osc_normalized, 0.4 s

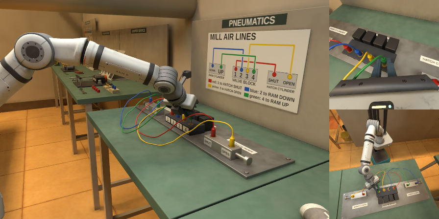R 772 -326 87, 70 15 -69, 21 -98 0, 14. Camera 101 -917 362, 65 71 -27, 74 -67 1

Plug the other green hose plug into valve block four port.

[0.005, 0.005, -0.047, 0.010, -0.008, 0.001, 0.99]
